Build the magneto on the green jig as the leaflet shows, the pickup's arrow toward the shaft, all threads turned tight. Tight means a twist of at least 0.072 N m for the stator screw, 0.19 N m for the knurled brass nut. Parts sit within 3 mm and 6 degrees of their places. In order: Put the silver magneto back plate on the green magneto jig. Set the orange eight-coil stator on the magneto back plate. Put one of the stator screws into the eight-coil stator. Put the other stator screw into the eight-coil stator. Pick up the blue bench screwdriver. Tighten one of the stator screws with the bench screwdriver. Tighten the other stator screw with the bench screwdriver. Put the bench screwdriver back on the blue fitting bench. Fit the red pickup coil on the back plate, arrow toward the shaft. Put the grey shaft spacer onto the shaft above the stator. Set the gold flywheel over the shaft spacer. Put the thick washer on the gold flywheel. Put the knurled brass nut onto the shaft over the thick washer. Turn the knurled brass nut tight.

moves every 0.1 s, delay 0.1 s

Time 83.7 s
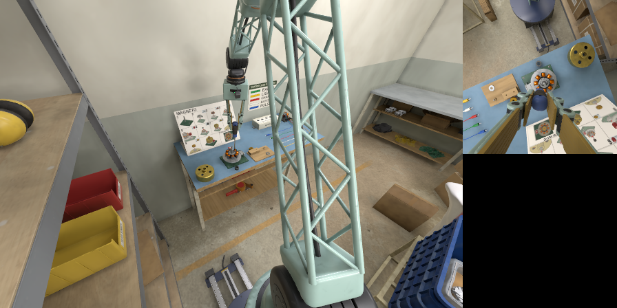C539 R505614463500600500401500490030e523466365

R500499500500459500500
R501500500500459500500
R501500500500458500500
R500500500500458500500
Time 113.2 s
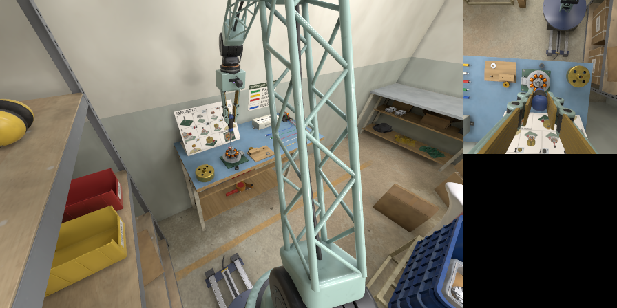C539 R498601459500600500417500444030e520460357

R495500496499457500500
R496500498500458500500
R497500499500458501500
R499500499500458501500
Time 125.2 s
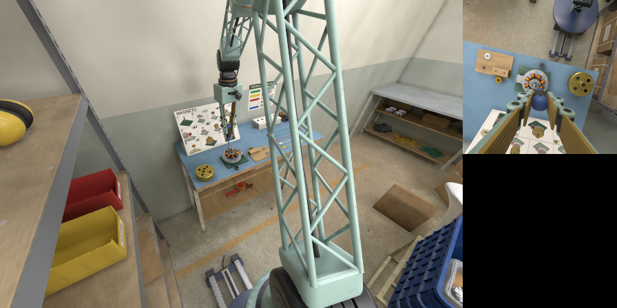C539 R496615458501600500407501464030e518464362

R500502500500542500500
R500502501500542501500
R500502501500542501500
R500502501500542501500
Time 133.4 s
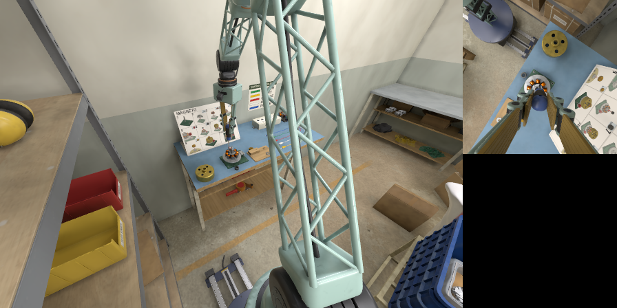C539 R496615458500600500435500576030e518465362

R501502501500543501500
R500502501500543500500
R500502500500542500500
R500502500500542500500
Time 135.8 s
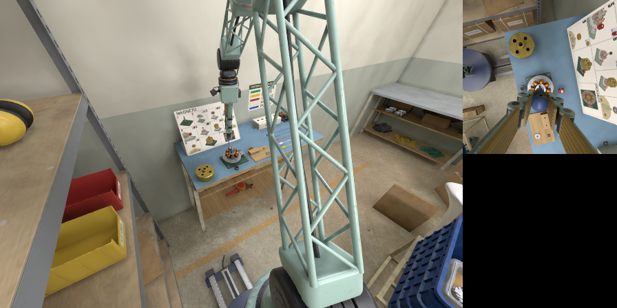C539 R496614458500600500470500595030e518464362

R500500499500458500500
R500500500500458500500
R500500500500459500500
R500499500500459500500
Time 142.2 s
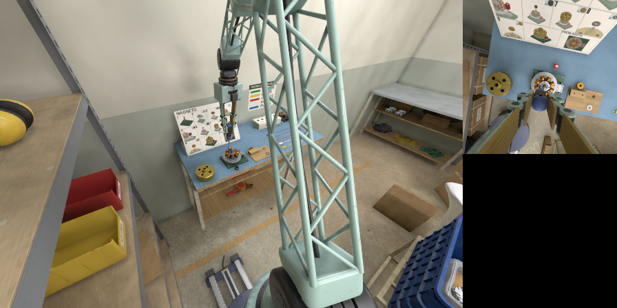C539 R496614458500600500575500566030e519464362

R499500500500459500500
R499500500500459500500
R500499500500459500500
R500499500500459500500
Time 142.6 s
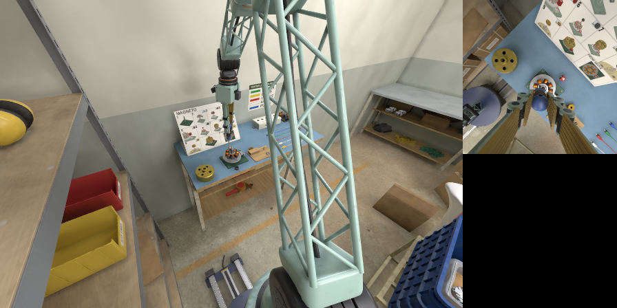C539 R496614458500600500516500599030e518464362

R500500500500459500500
R499500500500459500500
R499500500500459500500
R500499500500458500500
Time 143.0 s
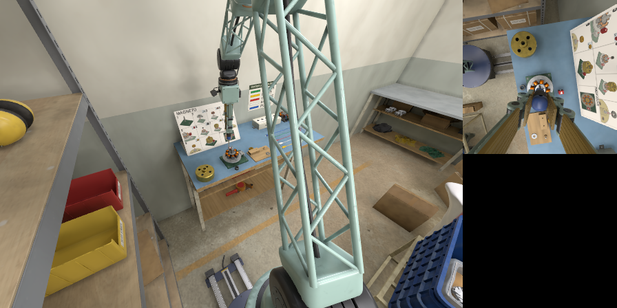C539 R496614458500600500457500590030e518464362

R500500500500458500500
R500500499500459500500
R500500499500459500500
R500499499500459500500
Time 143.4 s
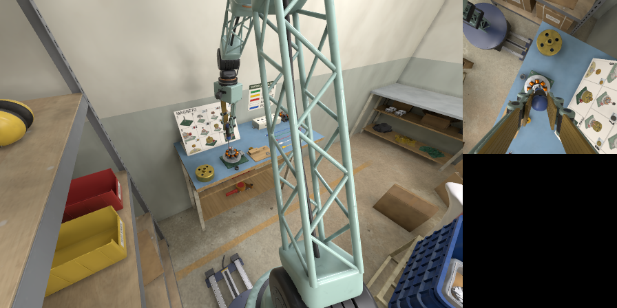C539 R496614458500600500417500556030e518464362

R500500500500459500500
R500500500500459499500
R500500500500458500500
R500499499500458500500
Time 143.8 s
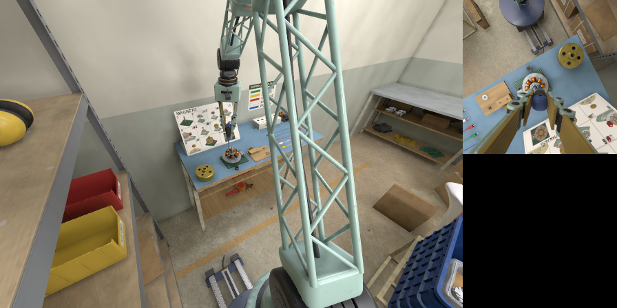C539 R496614458500600500400500499030e518464362

R501500500500459500500
R500500500500459500500
R500500500500459500500
R500499499500459500500
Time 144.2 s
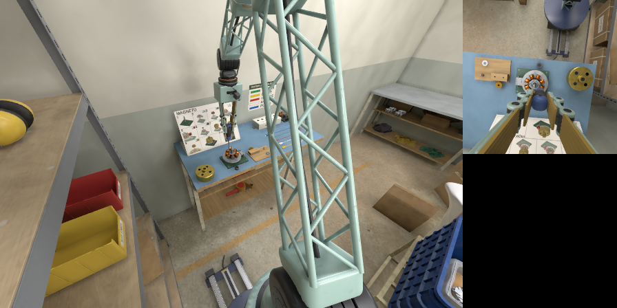C539 R496614458500600500423500436030e518464362

R501499500500459500500
R501500500500458500500
R501500500500458500500
R500500500500459500500
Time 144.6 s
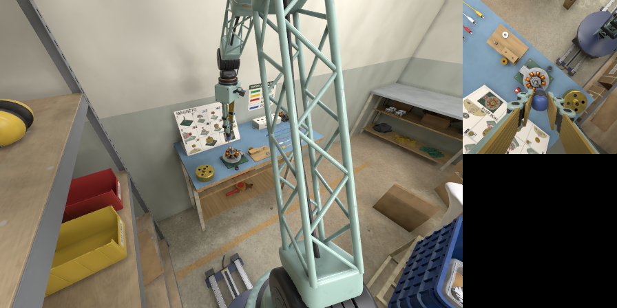C539 R496614458500600500467500406030e518464362

R500500500500459500500
R500500500500459500500
R500500500500459500500
R500500500501469500500
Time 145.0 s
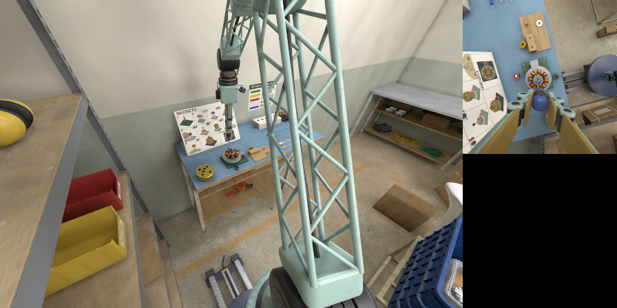C539 R496614458500600500526500403030e518464362

R500501500500485500500
R501502500
R501504501500500500500
R500504500
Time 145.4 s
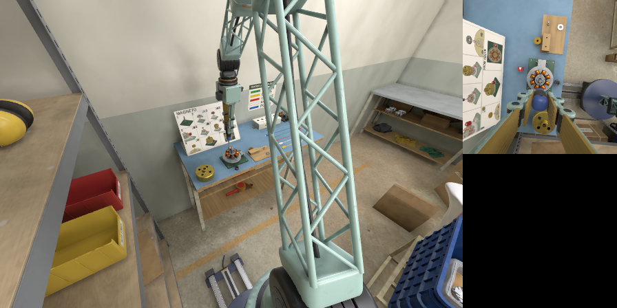C539 R497615458500600500546500411030e519464362

hold
hold
R500501500
hold
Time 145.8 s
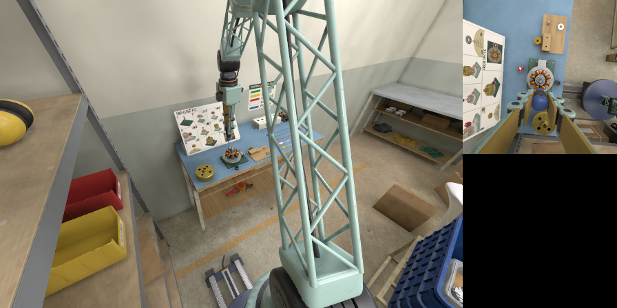C539 R496615458500600500545500411030e518464362

R500501500500510500500
R500501500500527500500
R500502500500538500500
R500502500500541500500
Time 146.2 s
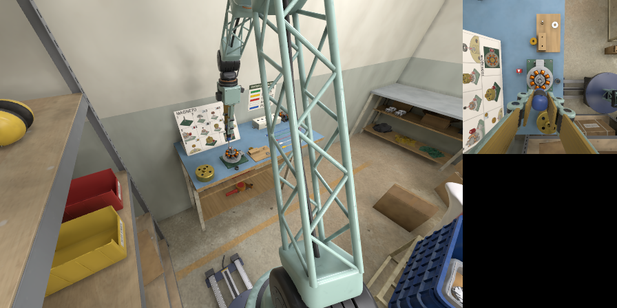C539 R496615458500600500522500402030e518464362

R499502500500542500500
R499502500500542500500
R499502500500542500500
R500502500500542501500
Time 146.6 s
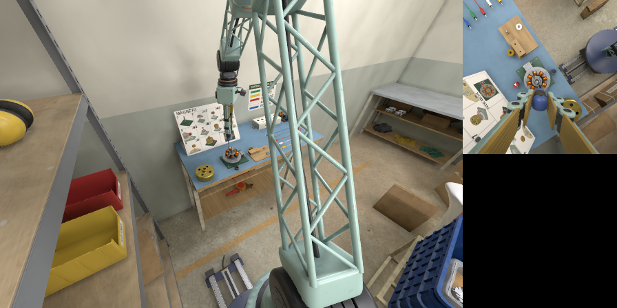C539 R496615458501600500463500407030e518465362

R500502500500542501500
R500502500500542501500
R499502500500542500500
R499502500500542500500
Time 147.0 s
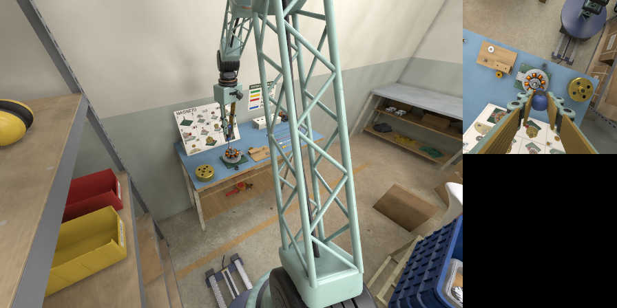C539 R496615458500600500416500445030e518465362

R500502501500542501500
R500502501500542501500
R500502501500541501500
R499502500500542500500
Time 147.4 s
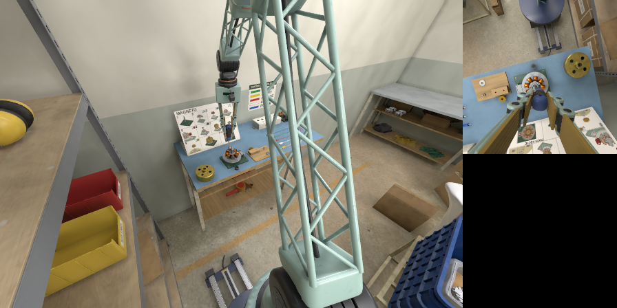C539 R496615458500600500400500503030e518465363

R500502500500542500500
R500502501500542501500
R501502501500542501500
R500502501500542501500
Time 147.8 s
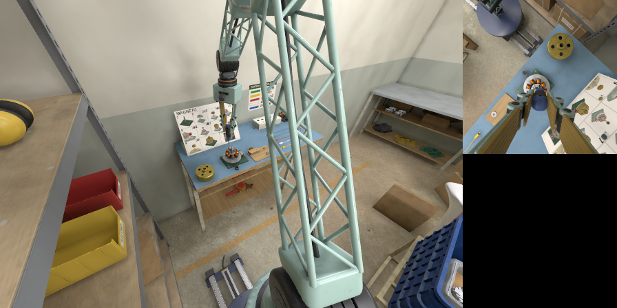C539 R496615458500600500424500566030e518465363

R500502500500542500500
R500502501500542500500
R500502501500542500500
R500502501500542500500
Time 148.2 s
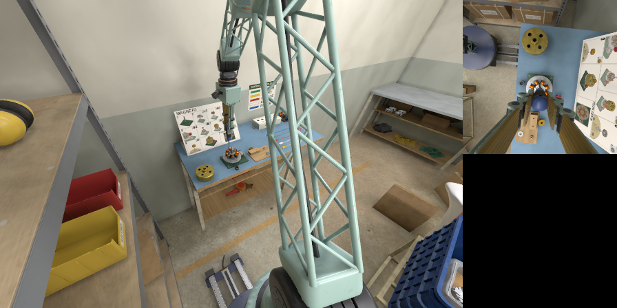C539 R496615458500600500468500595030e518465363

R500502500501542500500
R500502500501541500500
R501502500500541500500
R501502501500542500500
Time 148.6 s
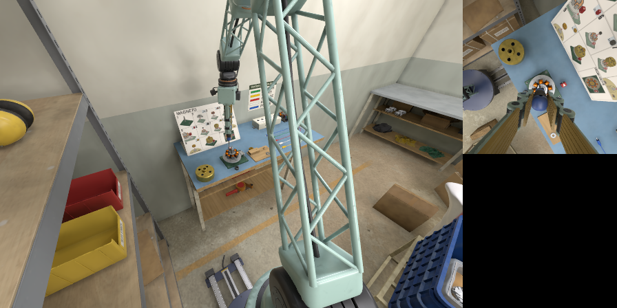C539 R496615458500600500528500596030e518465363

R501502500500542500500
R500502500500542500500
R500502500500542500500
R500500500500534500500
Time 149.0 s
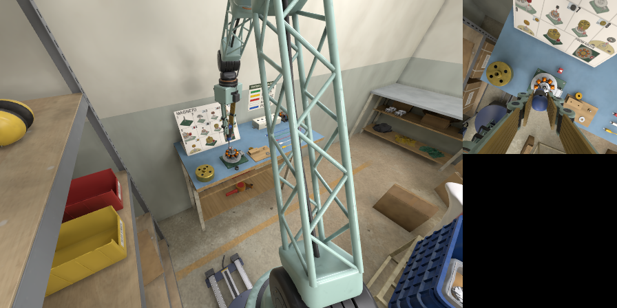C539 R496615458500600500578500563030e518465363

R500497500500518500500
R500495501500498500500
R500495500500477500500
R500498500500464500500
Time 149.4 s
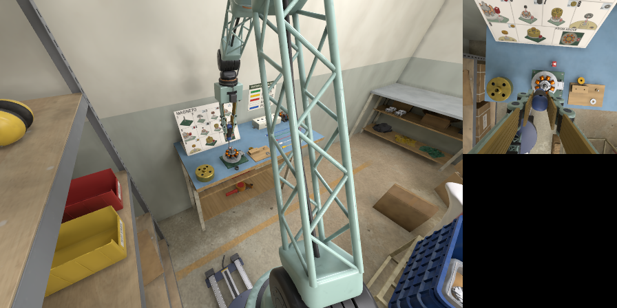C539 R496614458500600500587500550030e519464362

R500500500500459500500
R499500501500459500500
R499500500500459500500
R499500500500459500500
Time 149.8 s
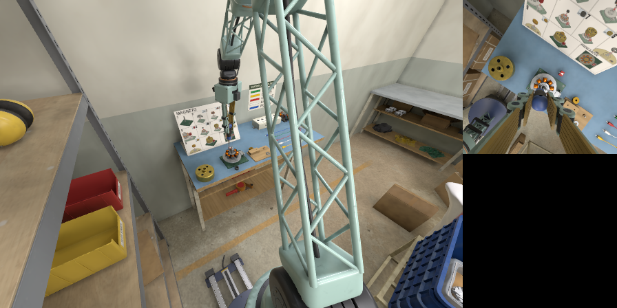C539 R496614458500600500537500593030e518464362

R500500500500459500500
R500499500500459500500
R500500500500459500500
R500500500500458500500
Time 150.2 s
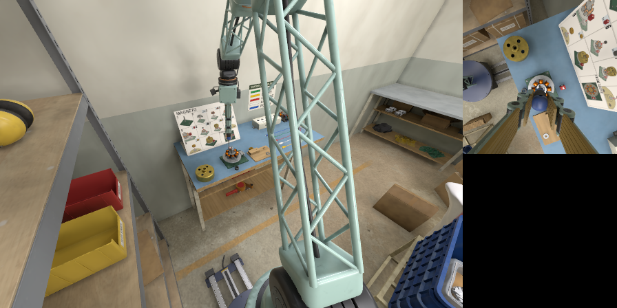C539 R496614458500600500477500597030e518464362

R500500500500458500500
R500499499500459500500
R500499499500459500500
R499500500500459500500
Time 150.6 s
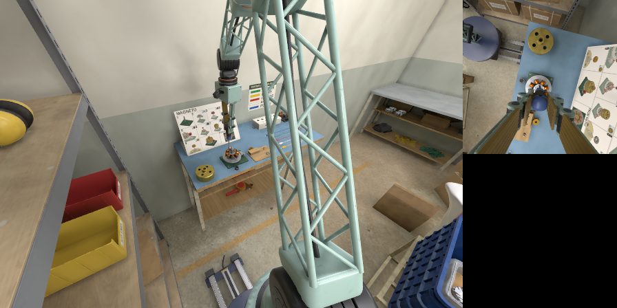C539 R496614458500600500426500567030e518464362

R499500500500459500500
R500500500500459500500
R501499499500459500500
R500500500500458500500
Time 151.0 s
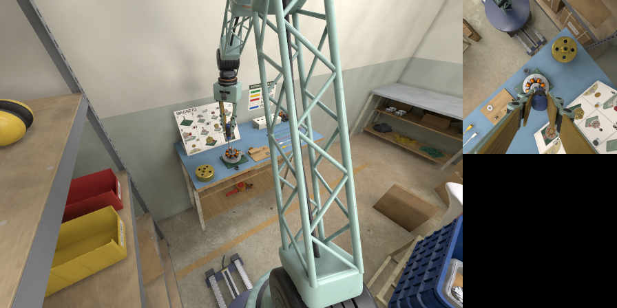C539 R496614458500600500401500513030e518464362

R500500500500458500500
R500500500500459500500
R501499499500459500500
R500499499500459500500
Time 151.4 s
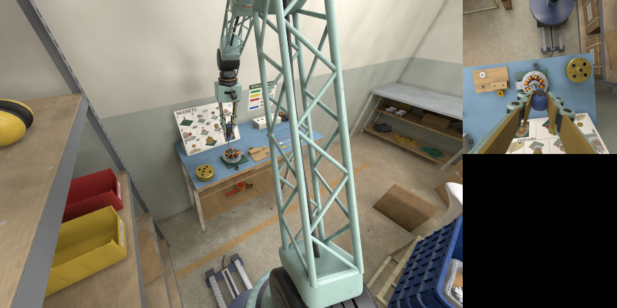C539 R496614458500600500412500453030e518464362

R500500500500459500500
R500500500500458500500
R501500500500458500500
R501500500500459500500
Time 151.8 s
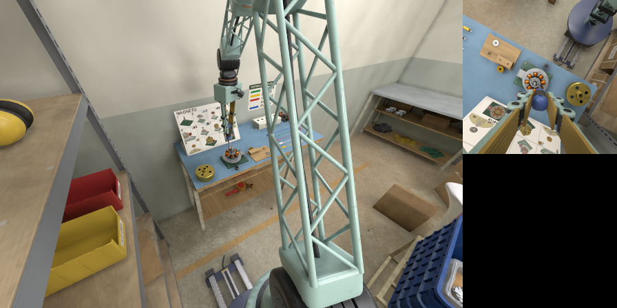C539 R496614458500600500454500411030e518464362

R500500500500459500500
R500500500500459500500
R500499500501459500500
R501500500501458500500
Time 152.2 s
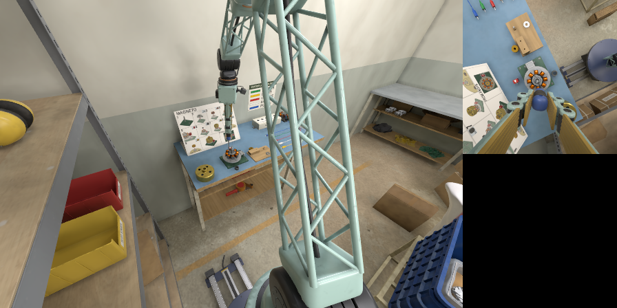C539 R496614458500600500513500401030e518464362

R500500500500463500500
R500500500500479500500
R500501500
R500503500500499500500
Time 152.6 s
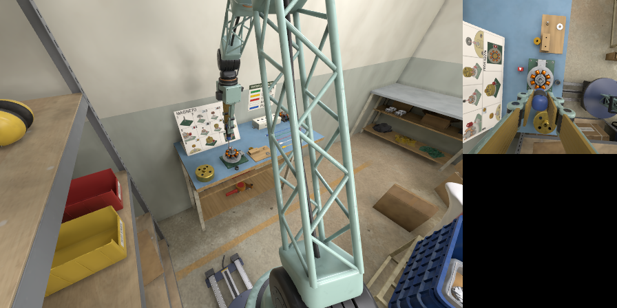C539 R496614458500600500545500411030e519464362

R500505500
R500504500
hold
hold
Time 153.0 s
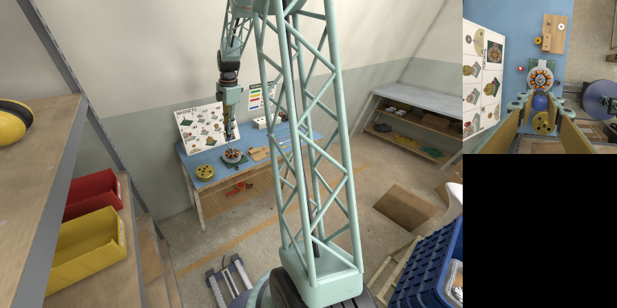C539 R496615458500600500546500411030e518465362

R500502500500517500500
R500502500500534500500
R500503500500542500500
R500503500500542500500
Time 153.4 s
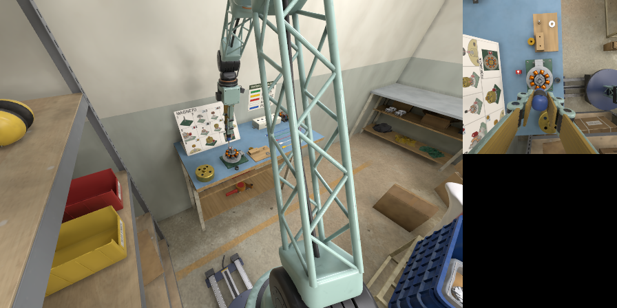C539 R496615458500600500517500401030e518465362

R499503499500542500500
R499503499500542500500
R499503500500542500500
R500503500500542501500
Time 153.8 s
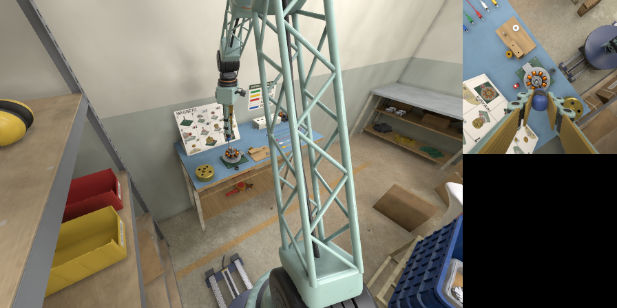C539 R496615458501600500451501413030e518465362

R500503500500542501500
R500503500500542501500
R499503501500542501500
R500503500500542501500
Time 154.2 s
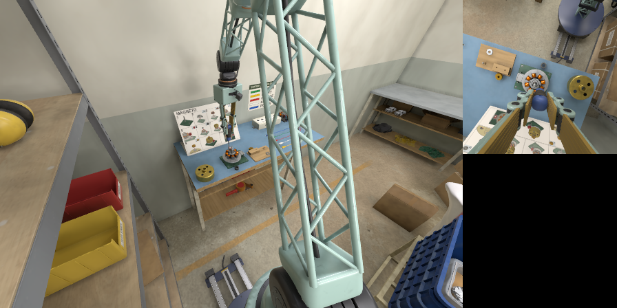C539 R496615458501600500410500457030e518465362

R500503500500542501500
R500503500500542501500
R499503501500542501500
R499503501500543500500
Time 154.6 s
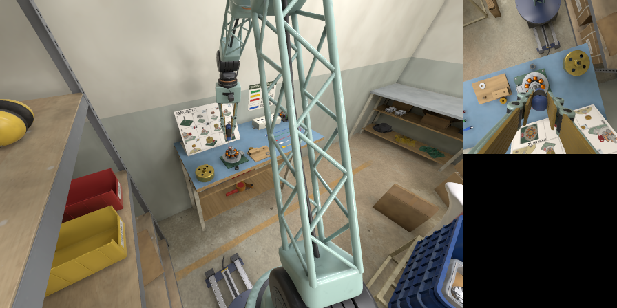C539 R496615458500600500401500516030e518465363

R500503501500543501500
R500503501500542501500
R501503500501542501500
R500503501501542500500
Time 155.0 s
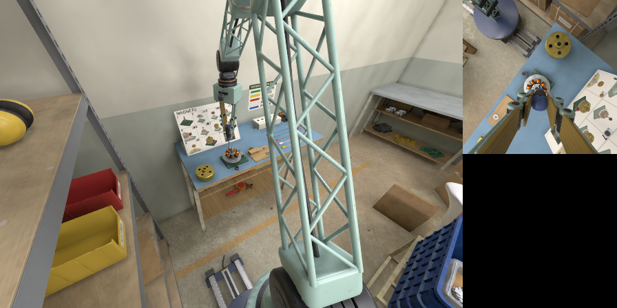C539 R496615458500600500423500564030e518465363

R500503501500542500500
R500503501500542501500
R501503500501542501500
R500503500501542500500
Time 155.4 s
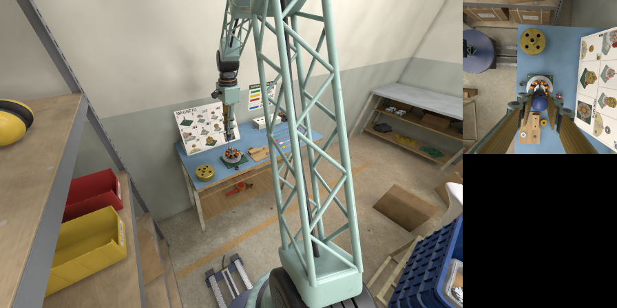C539 R496615458500600499473501596030e518465363

R500503501500542500500
R500503501500542500500
R501503500501543501500
R501503500501543500500
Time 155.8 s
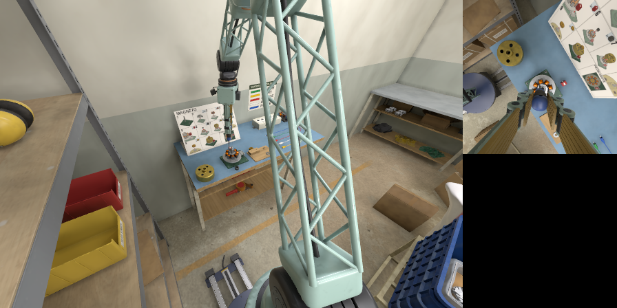C539 R496615458500600500540500591030e518465363

R500503501500542500500
R500503501500542500500
R501502500501541500500
R501499500501529500500
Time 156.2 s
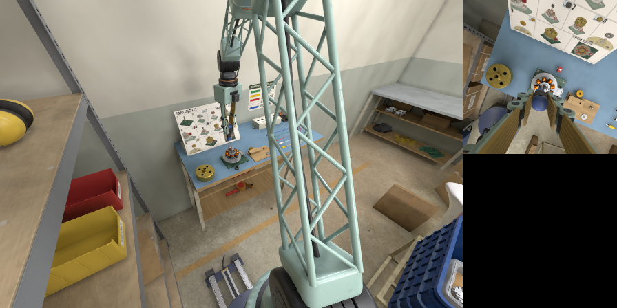C539 R496615458500600500581500558030e518465363

R500496500500511500500
R500495500500489500500
R499496500501470500500
R499499501501461500500
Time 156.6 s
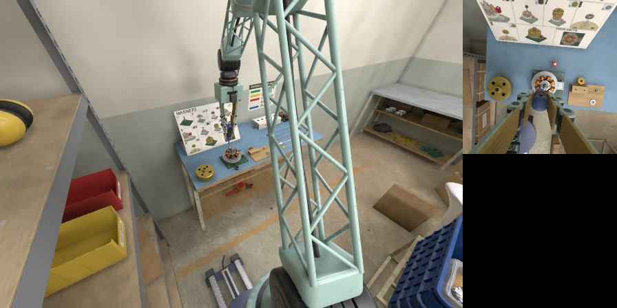C539 R496614458500600500579500561030e519464362

R500500501500459499500
R500500500500459499500
R499500500500459500500
R499499500500459500500
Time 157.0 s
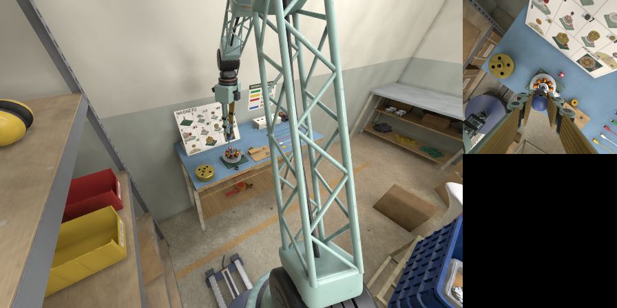C539 R496614458500600500538500593030e518464362

R500500500500459500500
R500500500499459500500
R500500500500459500500
R500500500500459500500
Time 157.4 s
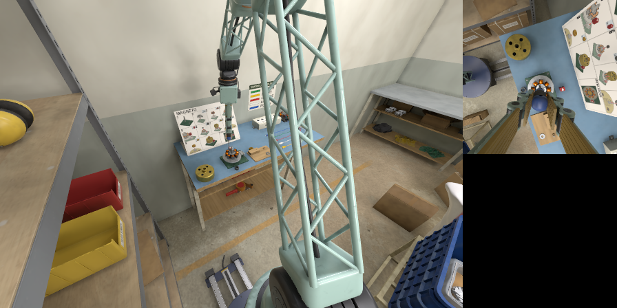C539 R496614458500600500471500596030e518464362

R500499499500459500500
R500499500500458500500
R499500499500459500500
R500500499500459500500
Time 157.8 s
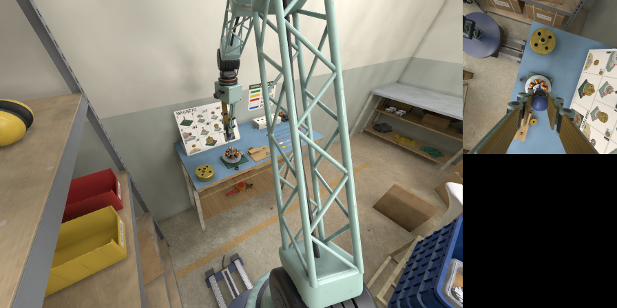C539 R496614458500600500426500568030e518464362

R500500500500459500500
R500500500500458500500
R500500500500458500500
R500499499500459500500
